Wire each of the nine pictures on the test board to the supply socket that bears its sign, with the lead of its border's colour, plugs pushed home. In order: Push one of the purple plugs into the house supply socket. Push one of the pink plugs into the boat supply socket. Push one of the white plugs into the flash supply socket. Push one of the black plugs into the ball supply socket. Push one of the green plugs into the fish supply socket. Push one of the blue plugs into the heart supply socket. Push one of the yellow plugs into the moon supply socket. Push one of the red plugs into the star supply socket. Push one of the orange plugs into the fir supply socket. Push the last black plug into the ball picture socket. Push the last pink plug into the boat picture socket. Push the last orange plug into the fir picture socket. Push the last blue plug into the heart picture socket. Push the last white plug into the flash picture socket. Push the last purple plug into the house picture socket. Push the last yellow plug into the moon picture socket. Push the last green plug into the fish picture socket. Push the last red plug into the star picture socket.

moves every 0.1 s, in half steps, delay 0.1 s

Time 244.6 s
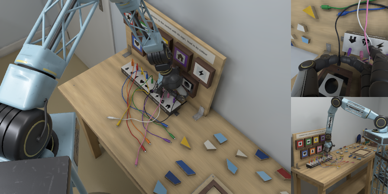C553 R542758451533593487437532571003t500485659i530593677m500512662r470593677e472589441

R506496506496500508500t500519487m500471479r500501499e533496481
R503496505t500521485m500468475e519500490
R502498503t500522484m500467474
Rt500521485m500468475
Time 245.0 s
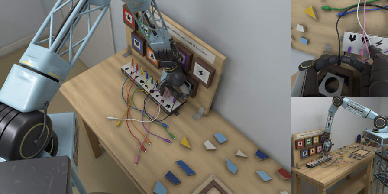C553 R543758452529594484436531570003t500486659i530594677m500512662r470594676e476589438

Rt500518488i500497501m500472480r500498501
Rt500515490i500494502m500477484r500494503
Rt500512493i500495502m500482489r500495502
Ri500499500r500499500
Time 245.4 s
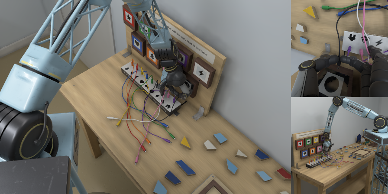C553 R543757452529594485436531570003t500485659i530590678m500512662r470590678e477589438

Ri500503499r500503499
hold
Ri500503499r500503499
hold
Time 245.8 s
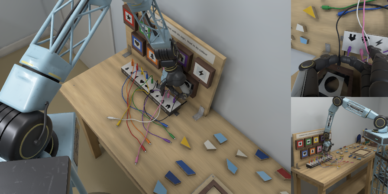C553 R543757452529594485436531570003t500486660i530592677m500512662r470592677e477589438

hold
R503502501501500497500
R505502504504500495500
R506502506504500495500
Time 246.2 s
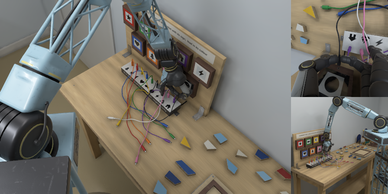C553 R544758453530594485436531570003t500486660i530593677m500512662r470593677e475589439

R506500506
R505500504t500512492i500501499m500481488r500502499
R505498504t500514490m500477485
Rt500516489m500474482
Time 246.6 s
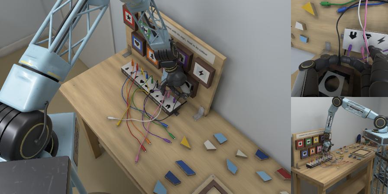C553 R544758453531594486437532571003t500486660i530594676m500512662r470594677e475590440

R502498503t500518487i500501500m500472479
Rt500520486m500469477
Rt500522484m500467474
hold
hold
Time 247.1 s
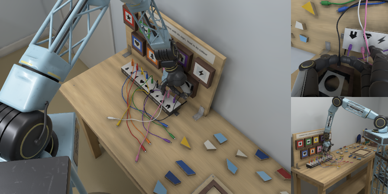C553 R545758453531594486436532570003t500486660i530595676m500512662r470594677e475590440

R502498503503500498500
R502496503504498495500
R502494503506496494500
R501494504506496494500
R501494504508496494500
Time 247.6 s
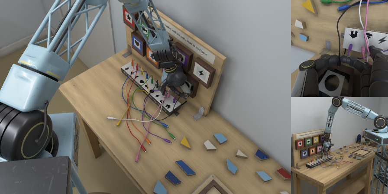C553 R545758454534593489436532570003t500486660i530595676m500512662r470594677e472590442

R501494504509494492500
R501494504509492492500
R498494504509492492500
hold
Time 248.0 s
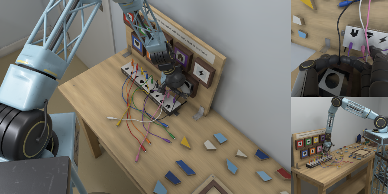C553 R545757454539592496434531568003t500486660i530595676m500512662r470594676e466590444

R499496503
hold
hold
hold
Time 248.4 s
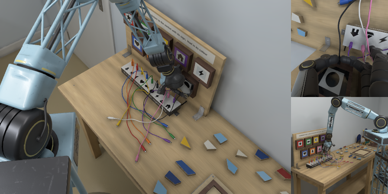C553 R545756454540591498434531568003t500486660i530595676m500512662r470594676e465590445

R499498506497500495500
R498498508491500489500
R498498511488500489500
R499498513490500492500
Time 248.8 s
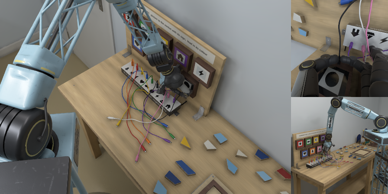C553 R545756454544590494435537567003t500486660i530595676m500512662r470595676e458594449

R503498512496500493500
R508498512
R509498513
R509498513500498500500
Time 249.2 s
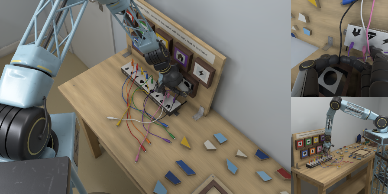C553 R545756455547588490437541566003t500486660i530595676m500512662r470595676e454596451

R511498512
R511498512
R509500513
hold
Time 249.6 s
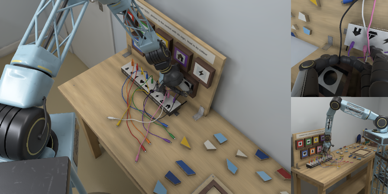C553 R545756455546588490436541565003t500486660i530595676m500512662r470595676e455596451

R507498510
R503498508
hold
hold
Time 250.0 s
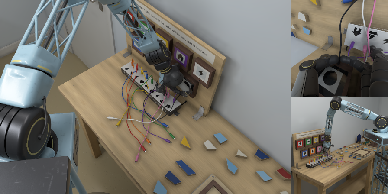C553 R545757455546588491436541565003t500486660i530595676m500512662r470595676e455596451

hold
Rt500516488i500507496m500475481r500506497
Rt500503495i500519489m500492492r500519490
Rt500494499i500520488m500505498r500520488
Rt500492499i500517489m500508498r500523484
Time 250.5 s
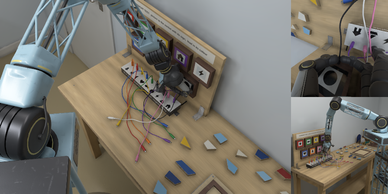C553 R546757455547588490436541565004t500485659i530606670m500512661r470607671e455596451

R500496507t500492500i500514490m500508500r500518485
Rt500496500i500516488r500516486
Ri500517486m500501501r500510490
Ri500519485r500505495
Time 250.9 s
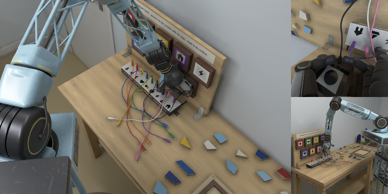C553 R546756455547588490436542564019t500478658i530610668m500520660r470626656e454596451

Rt500501500i500514488m500499500r500501499
Ri500510491r500499501
R497498499i500501499r500498502
R494494499i500497503r500497503
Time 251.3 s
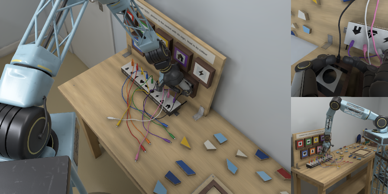C553 R546756456547588491436541565017t500479658i530630652m500519660r470628654e454596451

R489488498r500497502
R483478497i500497503
R471460495r500499500
R460444493503504501500
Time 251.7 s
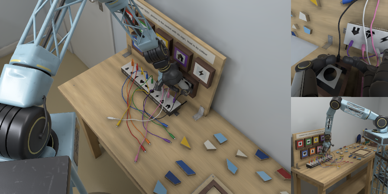C553 R543753456547588491436541565017t500479658i530625656m500519660r470623658e451591450

R449428488506510501500r500501499
R445420479509516503500r500501499
R442426467513526506500
R441440455516538509500r500503498
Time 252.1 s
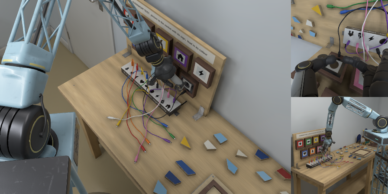C553 R533739452545589491441537572017t500479658i530625657m500519660r470620660e443575444

R442460445519550511500r500506496
R445474438520558513500r500507494
R449484431518564512500r500501499
R450488432518564512500
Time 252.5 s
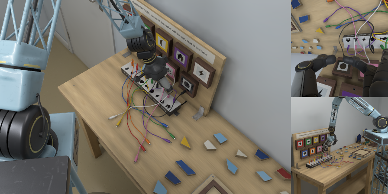C553 R520731439535593488475522594017t500479658i530625657m500519660r470623658e445563435

R452494436515564512500
R459500438515566512500r500503497
R468510444512566511500r500503497
R474520450511566509500
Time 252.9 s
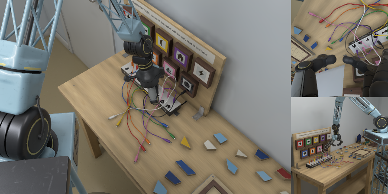C553 R512730428523596486513511599017t500479658i530625657m500519660r470621660e453556427

R476526453509566511500r500503497
R477526455508566509500r500503497
R479528454506564508500r500503497
R480528456506564508500r500503497
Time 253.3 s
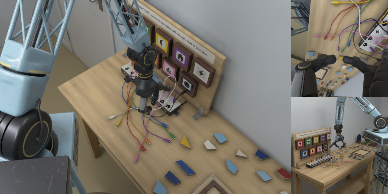C553 R507735418511598484556507582017t500479658i530625657m500519660r470619662e463558424

R478530457504566507500r500503497
R479530454502566503500r500503497
R477530451498564501500r500503497
R475530452497564499500
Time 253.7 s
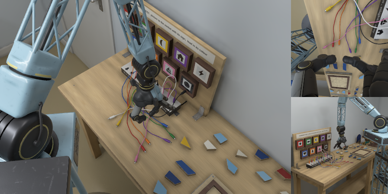C553 R501742407499599483590508543017t500479658i530625657m500519660r470616664e473561422

R474534450493564497500r500505496
R475538447491564494500r500506495
R474548446486560490500
R472560444483554489500r500505496e502574554
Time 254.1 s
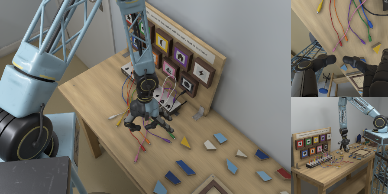C553 R497749398495598480600506504017t500479658i530625657m500519660r470618663e478569425

R475572447482544491500r500505496e500592562
R480576451483534492500r500505496e503598558
R485566462484524494500r500503497e504586545
R488550472489516495500e502564532
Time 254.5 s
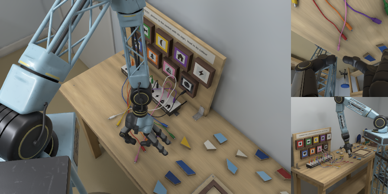C553 R492763387493595469596498474017t500479658i530625657m500519660r470623659e479588437

R494528487e501536519
R497512495497502499500e500516507
R500502500e503502501
Re502500499
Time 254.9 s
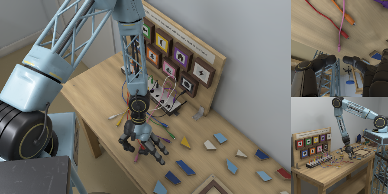C553 R491769384493594466595495469017t500479658i530625657m500519660r470624657e479593439

hold
hold
R500512500500498500500
R500528500
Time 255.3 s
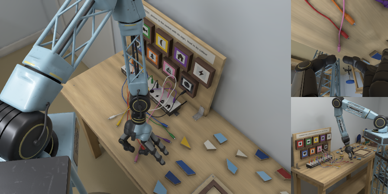C553 R491769384493594466595495469017t500479658i530625657m500519660r470624657e480594439

R501544502502498499500
R504550502501498497500
R502548499
R501538502
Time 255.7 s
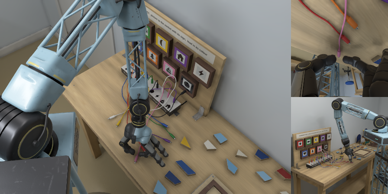C553 R491779384495594466595495470017t500479658i530625657m500519660r470624657e484603440

R500526500
R500518500
hold
Rt500499501
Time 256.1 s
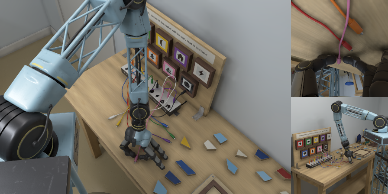C553 R491782384494594466595495470016t500480657i530625657m500519660r470624657e486606440

hold
hold
R502504503t500498502
R503502505
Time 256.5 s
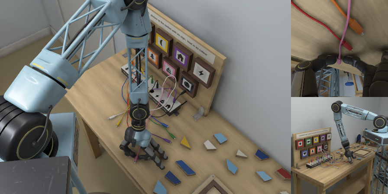C553 R491782384494594466595495471016t500480657i530625657m500519660r470624657e487606439

R504502507t500498503
hold
Rt500498503
hold
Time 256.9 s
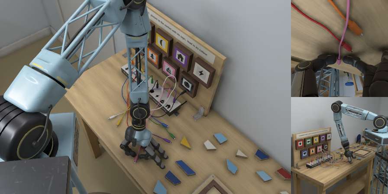C553 R491782385494594466595495470016t500480657i530625657m500519660r470624657e486606440

Rt500500502m500498500
Rt500504501m500495500
hold
Rt500504500m500495500
R502504499t500503500m500495500
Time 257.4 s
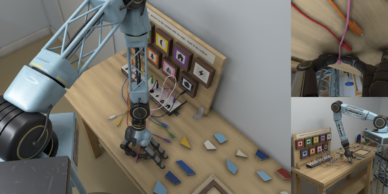C553 R491782385494594466595495471009t500483657i530625657m500515660r470624657e486606440

Rt500503500m500495500
Rt500500501m500499500
Rt500501499i500498502m500496497r500498502
Rt500504497i500493506m500491494r500493506
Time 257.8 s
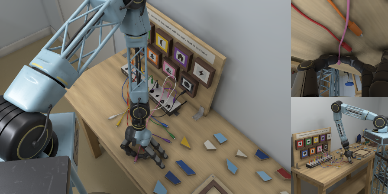C553 R491782385495594466595495470005t500484657i530625657m500512660r470624657e486606440

Rt500506496i500493506m500487492r500493506
Ri500493506m500488493r500492506
Rt500507497i500492506m500487493r500492506
Rr500492506
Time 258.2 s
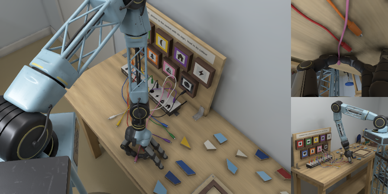C553 R492782385495594466595494470005t500484657i530622660m500511660r470616664e486606440

Ri500492506r500492505
R500502500i500492506r500492505
R500496500499498503500r500492505
R497486499t500508496r500492505
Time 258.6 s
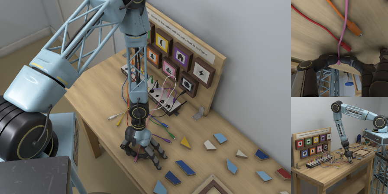C553 R492782385496594466595493471005t500483657i530619662m500511660r470605671e485606440

R497470499i500492506r500493503
R500458500i500492505r500496502
R500468500t500506497i500492505m500492496r500497501
R500486500t500504498i500492505m500495497r500496502
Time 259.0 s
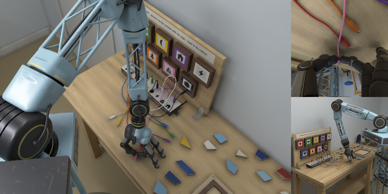C553 R492776385495594466596494471004t500483658i530610668m500511660r470599675e482599440

Ri500492505
R500500500i500492505m500495497
Ri500492504
R498496501499496503500t500506497i500497501m500491495r500502499
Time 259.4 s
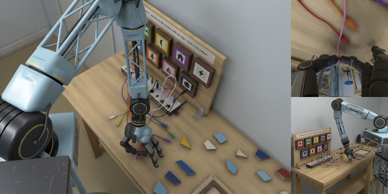C553 R491775385495594466596495471005t500484658i530599675m500511660r470595677e482599440

R499488506499490506500t500509495i500499500m500487492
R498474511499478510500i500499500m500486492r500501499e462482515
R497460517499466517500t500510495i500498501m500485492
R495444525497454524500t500511494i500498501m500484491r500499500
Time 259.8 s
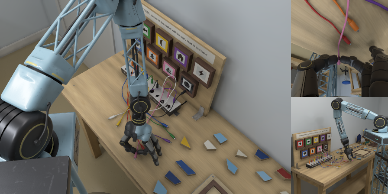C553 R491772387494593465598500482004t500484658i530597675m500511660r470596676e476596442

R497434531495446529500t500513492m500481488
R495424537495442529500t500514491m500477485
R497418538494440530500t500516489m500475482
R497412543494438528500t500518488i500499500m500472480
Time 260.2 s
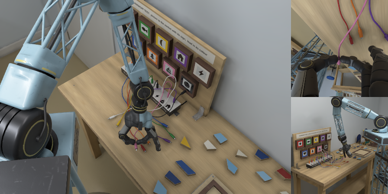C553 R490757393490591460596519519004t500484658i530596676m500511661r470595676e461585444

R497410553494438523500t500520486m500470477
R499412560494436516500r500499500
R501422571492434510500
R505436576492434503500
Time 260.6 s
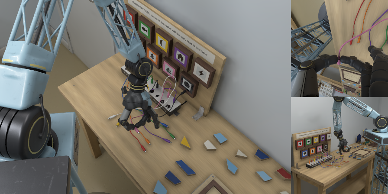C553 R490739404497588453575534558004t500484658i530594676m500511661r470594676e442572442

R509452578492436496500e388480502
R511464579492436488500e385496507
R515472581493436483500e375512511
R519476586493436483500e375524514
